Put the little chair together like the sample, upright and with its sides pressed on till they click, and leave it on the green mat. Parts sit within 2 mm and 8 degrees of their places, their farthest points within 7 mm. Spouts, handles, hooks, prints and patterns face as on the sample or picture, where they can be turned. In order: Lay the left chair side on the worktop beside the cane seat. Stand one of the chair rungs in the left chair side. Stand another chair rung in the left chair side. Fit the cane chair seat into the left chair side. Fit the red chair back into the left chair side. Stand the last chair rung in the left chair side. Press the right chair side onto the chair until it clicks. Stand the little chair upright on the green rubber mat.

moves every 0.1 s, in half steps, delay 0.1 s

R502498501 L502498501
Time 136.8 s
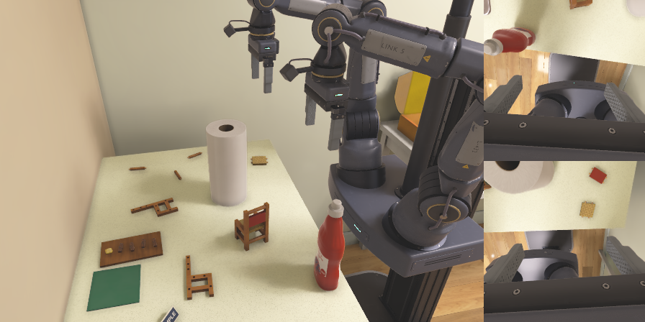C532 R513593503500600500476500597110e586552525 L542596431500600500476500597110e614555406

B500501496
B499503486
B498507472
B497510459
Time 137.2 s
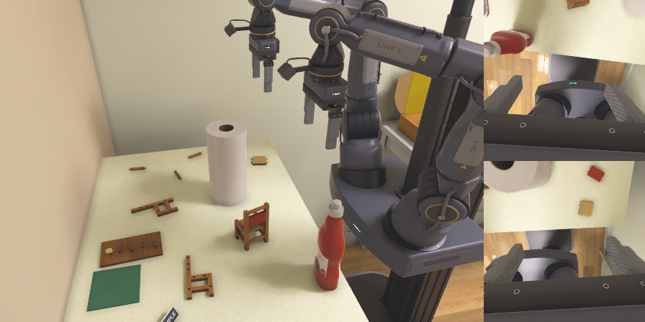C532 R514593507500600500480500598110e588552525 L541596434500600500480500598110e611555405

B496513447
L503500499 B496515438
B496516431
R503500499 B496517426
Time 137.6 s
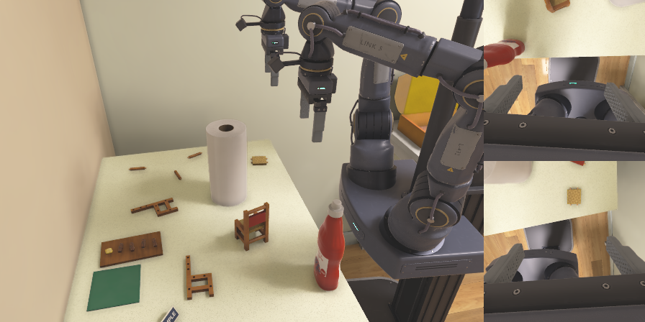C532 R524593520500600500498500600110e600552524 L536596443500600500498500600110e601555402

B496518426
B495518428
B495516433
B496514438
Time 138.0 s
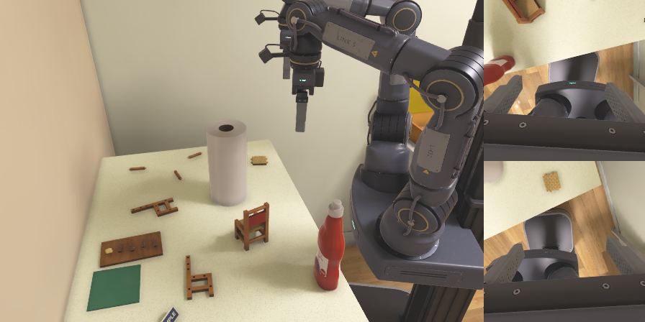C532 R538593533500600500520500598110e613552521 L533596456500600500520500598110e587555402

B497512449
B498510459
B498507473
B499503487
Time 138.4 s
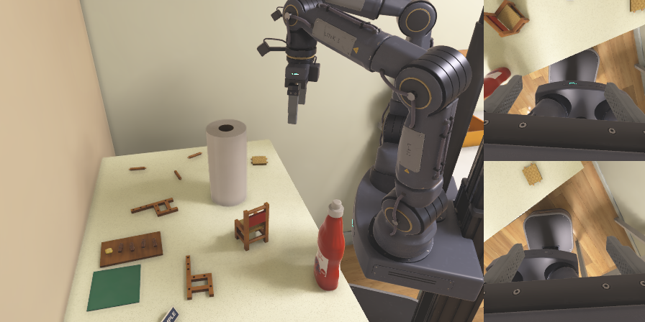C532 R546593539500600500531500595110e619552518 L533596463500600500531500595110e580555403

B499501492
B497503484
B494506470
B492510456
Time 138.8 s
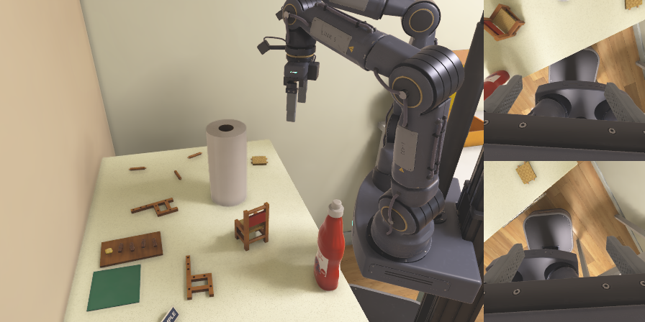C532 R550593542500600500536500593110e622552517 L533596466500600500536500593110e578555403

B490512444
B489514436
B488515429
B488516426
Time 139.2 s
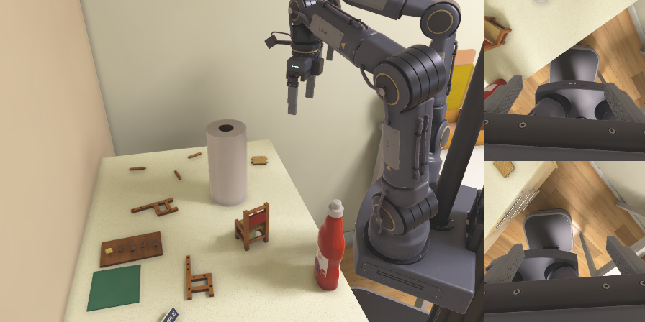C532 R571593547500600500554500584110e636552509 L539596477500600500554500584110e569555407

B488515428
B488514433
B489513440
B491511450
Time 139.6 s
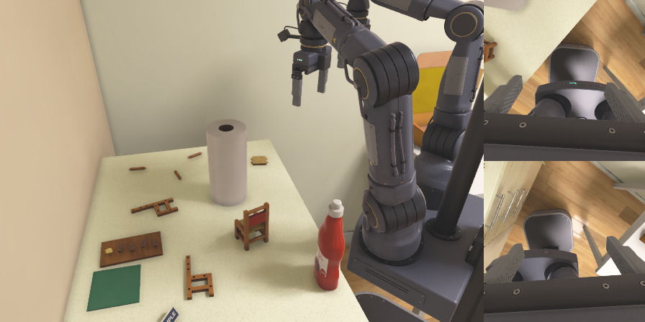C532 R589593549500600500568500573110e646552501 L545596486500600500568500573110e563555411

B494508462
B497504477
hold
hold
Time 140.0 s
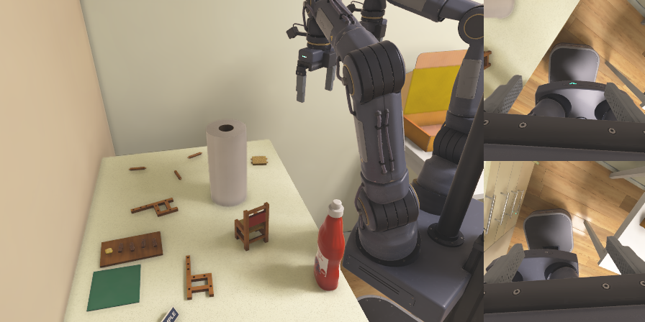C532 R599593549500600500575500566110e652552494 L549596490500600500575500566110e559555415

hold
hold
L500496496500500500466
L486486493500494500500
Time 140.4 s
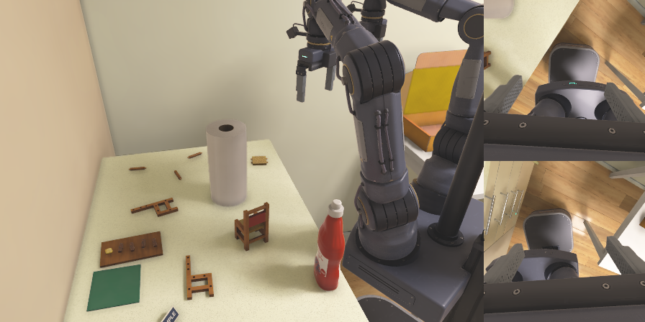C532 R599593549500600500575500566110e652552494 L549596490500600500575500566110e559555415

L466472489500486500500
L440460482500480500500
L421454477500474500500
L407462474500468500500
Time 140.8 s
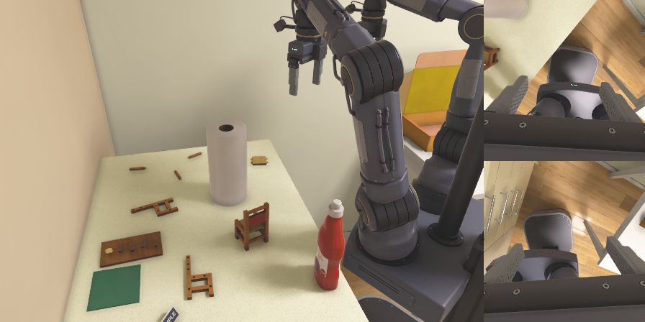C532 R599593549500600500575500566110e652552494 L536588487501600500565500576081e558555416

L402476472499466502500
L396490470499464502500
L396504470499464502500
L398518471501464503500
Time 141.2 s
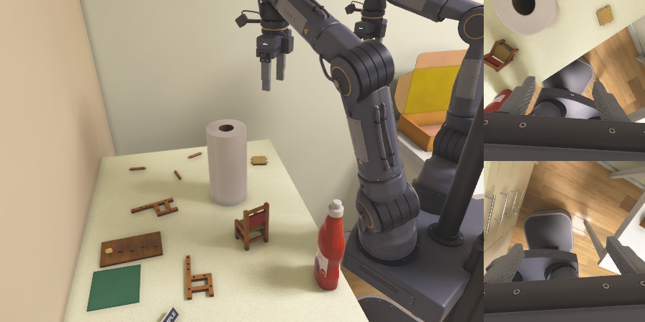C532 R599593549500600500575500566110e652552494 L514586481501600500542500591076e554556421

L396526470501464503500
L400530470500466500500
L400536472500466500500
L402540472499466502500
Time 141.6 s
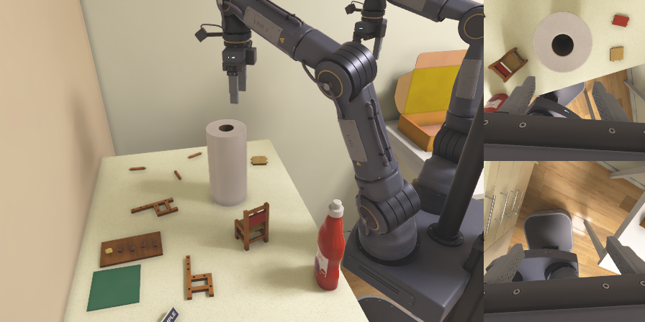C532 R599593549500600500575500566110e652552494 L491593475501600500517500599076e547559427

L402542472499466502500
L405546474499466502500
L409552475499468502500
L413558475501470503500
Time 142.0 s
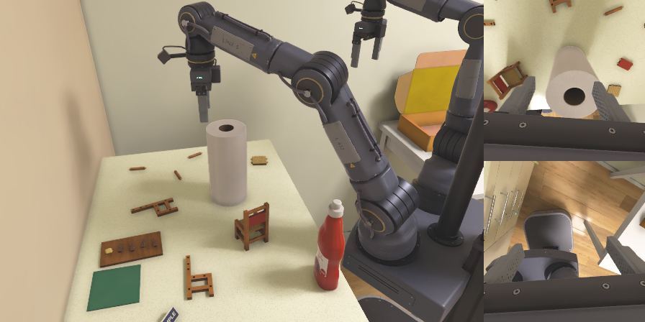C532 R599593549500600500575500566110e652552494 L470603469501600499491501600076e536566434

L415566475502470501500
L423572478500472500500
L426578481499474502500
L432580481499478502500
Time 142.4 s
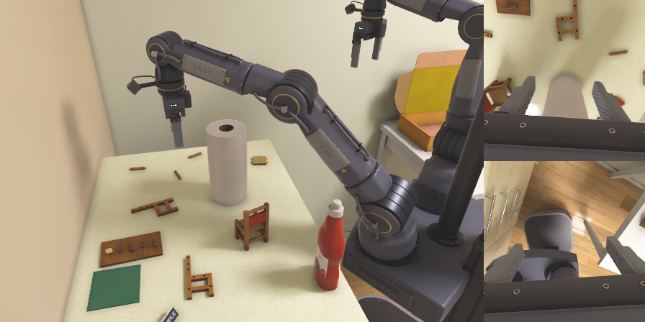C532 R599593549500600500575500566110e652552494 L452619464501600500470501596076e523578438

L440584482501480503500
L452586487502482501500
L466582489500486500500
L481578493
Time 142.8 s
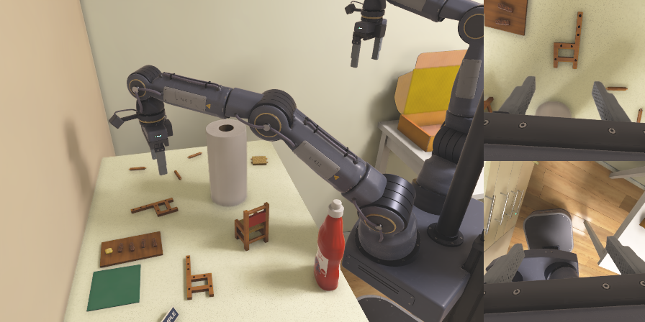C532 R599593549500600500575500566110e652552494 L441638461501600500458500591076e515588438

L494574498499498502500
L503568499
L504562500
L503550499
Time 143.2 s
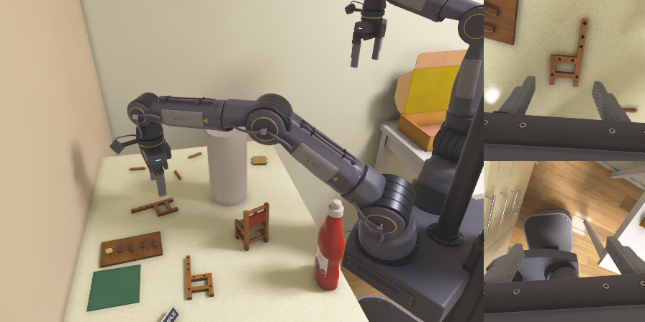C532 R599593549500600500575500566110e652552494 L440654461500600500457500590076e514589438

L502536501
L502518501
hold
hold
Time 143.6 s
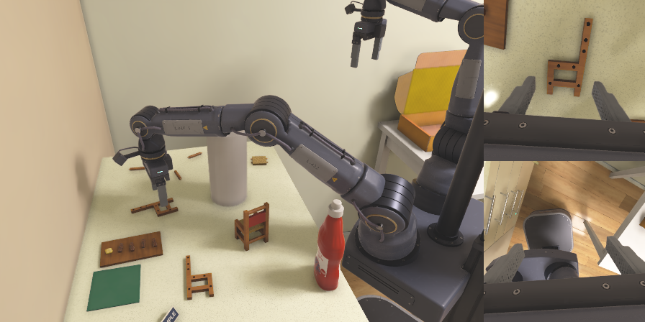C532 R599593549500600500575500566110e652552494 L440659461500600500457500590076e514590438

hold
hold
L504496500
L506494500
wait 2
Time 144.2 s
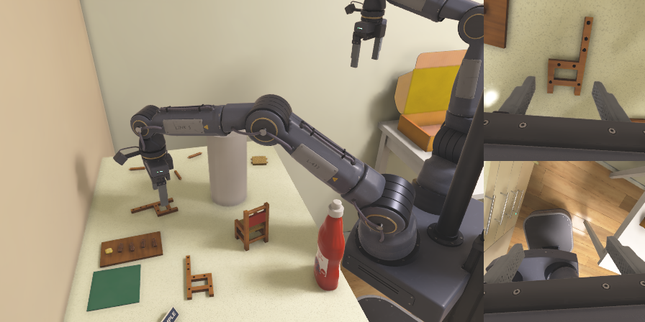C532 R599593549500600500575500566110e652552494 L440659461500600500457500590076e514589438

hold
L502514501
L502532501
L502544501
L503546503
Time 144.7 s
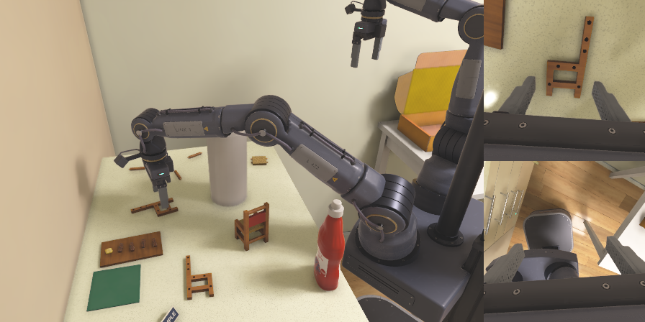C532 R599593549500600500575500566110e652552494 L440663461500600500457500590076e513590439

L504534501
L503518499
hold
L502500501
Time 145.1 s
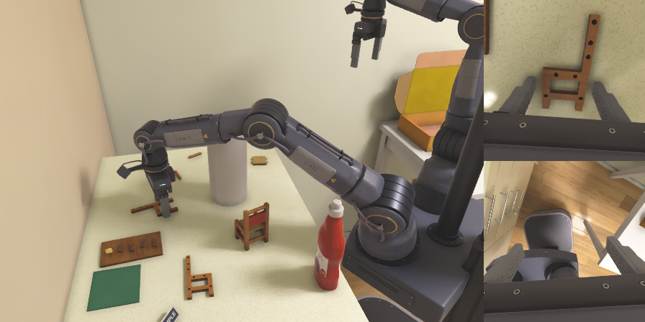C532 R599593549500600500575500566110e652552494 L440670461500600500457500590076e513592439

L502498501
hold
L503498499500500500460
L503498499500500500460
L503498499500500500460
hold
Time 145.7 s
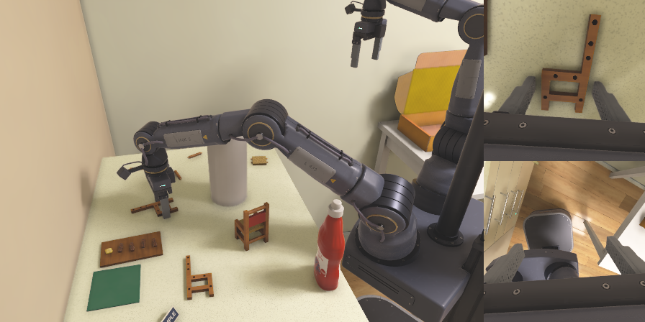C532 R599593549500600500575500566110e652552494 L440670462500600500457500590075e512592439

L503498499502500501460
L503498499502500501490
L504498500500500500490
L504498500500500500490
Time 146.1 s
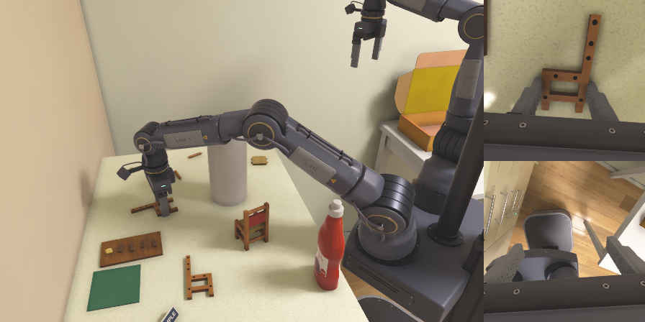C532 R599593549500600500575500566110e652552494 L440670461500600501457500590056e512592439

L502498501
hold
hold
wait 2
L506478496
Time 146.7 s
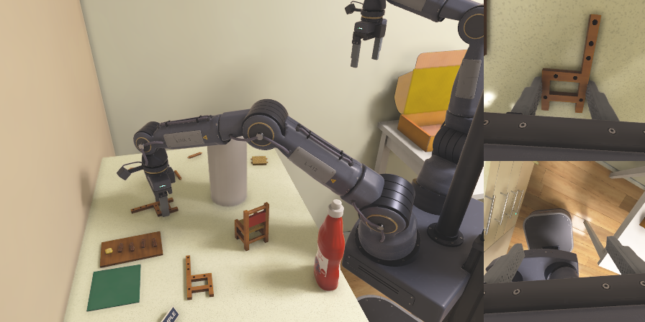C532 R599593549500600500575500566110e652552494 L440670462500600500457500590056e512592439

L512458490
L525440473
L539436459
L553444443
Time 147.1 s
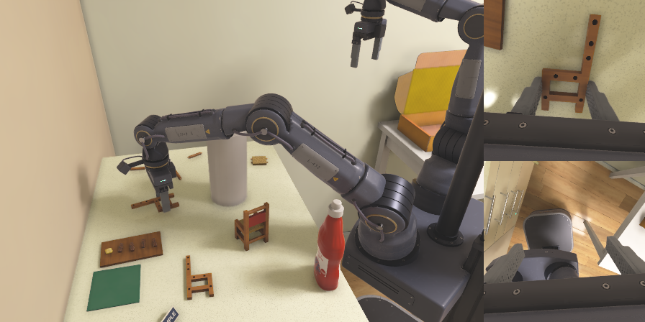C532 R599593549500600500575500566110e652552494 L442663459500600500457500590056e516586436

L561460433498500499500
L556476440
L542490456
L524498475
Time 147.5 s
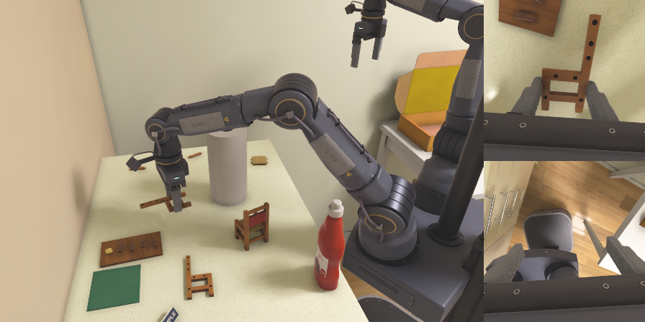C532 R599593549500600500575500566110e652552494 L454654446500600500457500590056e527573427

L510498491
hold
hold
hold
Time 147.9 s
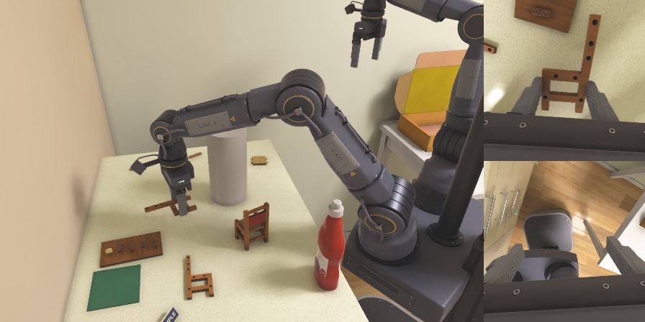C532 R599593549500600500575500566110e652552494 L456654443500600500457500590056e529571425

B501499505
B503497513
B505495522
B507493532
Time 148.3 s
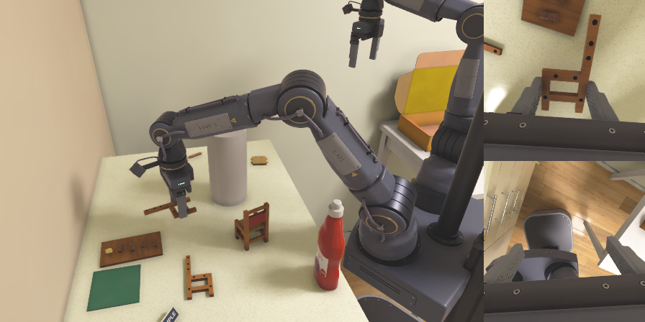C532 R595593550500600500573500569110e650552497 L457654438500600500454500589056e529571423

B509492540
B511490548
B512489555
B514488563
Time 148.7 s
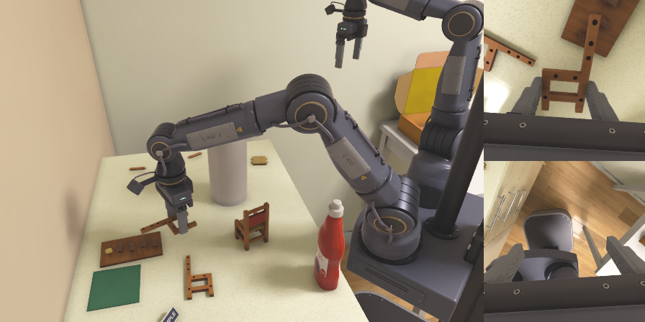C532 R580593550500600500562500578110e642552505 L459654420500600500442500581056e533571415

B516487569
B517485572
B517485576
B518484580
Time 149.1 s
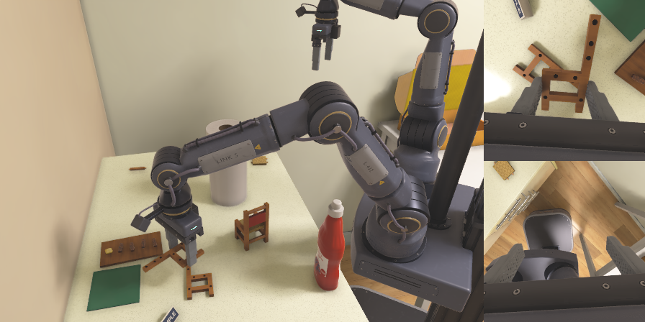C532 R558593546500600500543500590110e628552516 L468654392500600500425500566056e541571404

B518484580
B518484581
B518484581
B518485578
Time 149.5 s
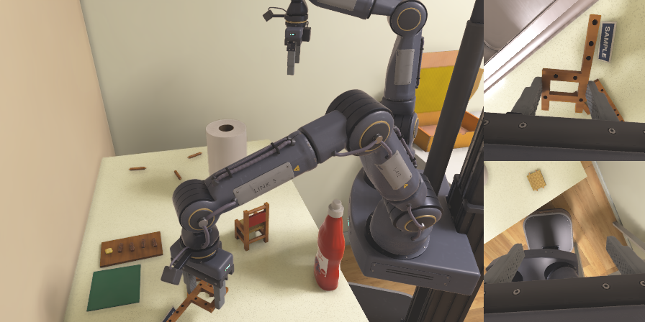C532 R534593536500600500520500598110e610552523 L484654365500600500411500546056e553571394

B518485576
B516486571
B515487567
B513488559
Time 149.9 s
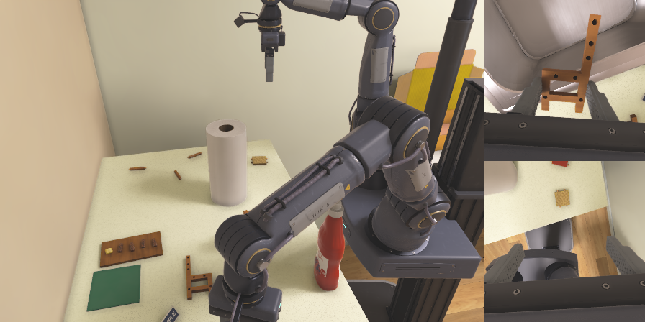C532 R516593522500600500499500600110e592552526 L504654345500600500403500526056e565571388

B512489554
B510491545
B509493538
B506494529
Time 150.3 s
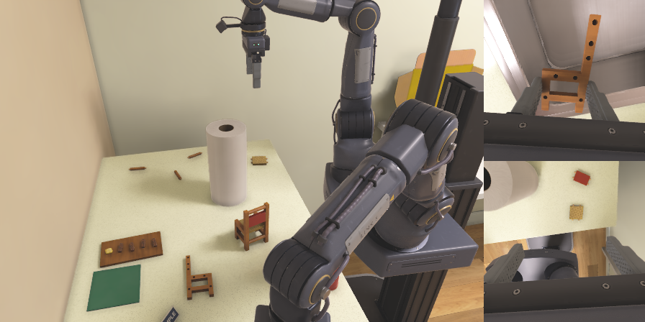C532 R505593511500600500484500599110e580552526 L519654333500600500401500512056e573571385

B504495520
B502497510
hold
hold
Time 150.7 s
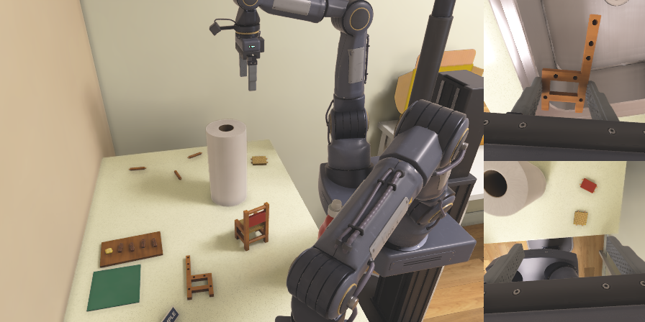C532 R503593508500600500480500598110e577552526 L524654331500600500400500508056e576571385

hold
hold
R485506505499500504460 L508482503500502500500
R468516507499500508460 L518464502500504500500
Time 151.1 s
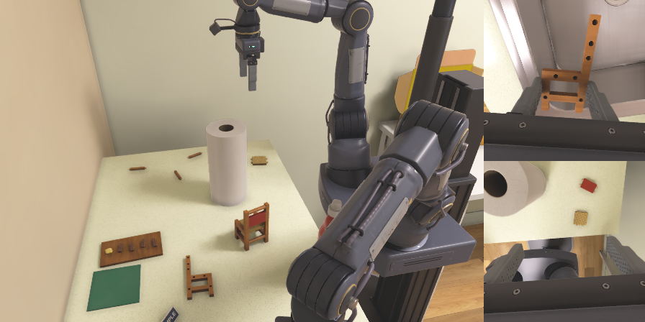C532 R502594508499600500480500598110e577552526 L524653331500600500400500509056e576570385

R446530512499502515460 L531438503500508500500
R427544514498502518460 L541418504500510500500
R415554516497502520460 L544404508500512500500
R411564516496502522460 L548398509500514500500
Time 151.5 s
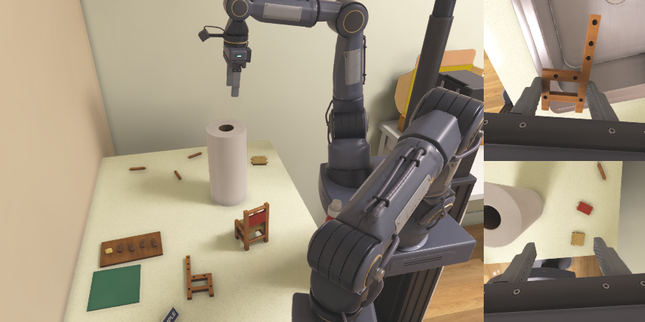C532 R487603510488599498482499598062e571553522 L532637332500600500401500516056e585565388

R413568515496502522465 L550396514500516500500
R416570514496502522500e458512474 L550398521501518498500
R418572515496502522500 L547402530501520498500
R420574515497502520500 L546408538500522500500
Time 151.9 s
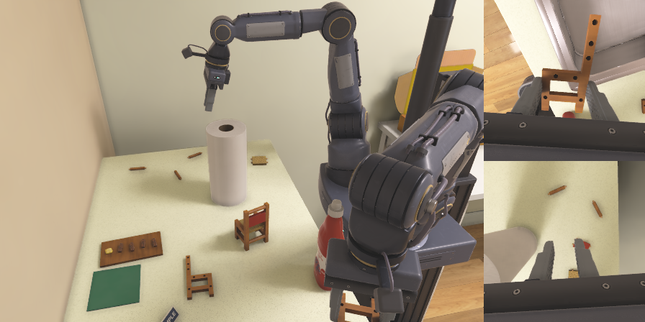C532 R470616513475597496483499599027e565555519 L541617335500600500404500527056e593561392

R422574516497502520500 L545412553500528500500
R422574514497502520500 L540418564501530498500
R423576512497502520500 L533434578501534498500
R425578513497502520500 L526450591500536500500
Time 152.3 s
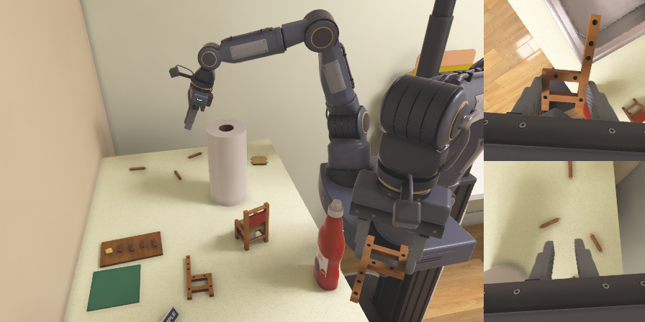C532 R451635515460591495485499599027e550560515 L550598349500600500413501550056e608557399

R427582514497502520500 L520464601502538501500
R431580513496500518500 L513476603503538499500
R437578509496500516500 L506488605501538498500
R443574509496502516500e444544503 L503498608500538500500
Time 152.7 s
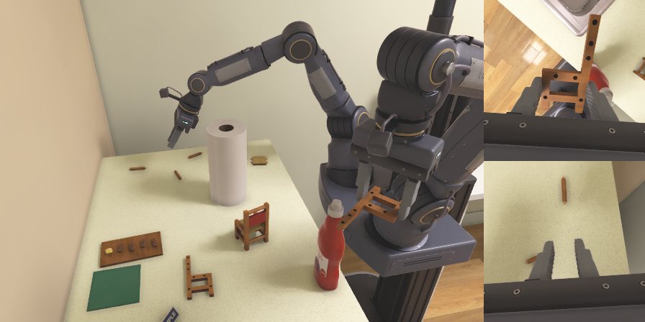C532 R435653518449586493486500599027e536569516 L553592371501600499431501573056e621557402

R459556506498502512500e458534504 L502504605502538501500
R473538505499500508500e470524506 L500506609502540501500
R489514502 L497508606502538501500
R497504501 L497514606503538499500
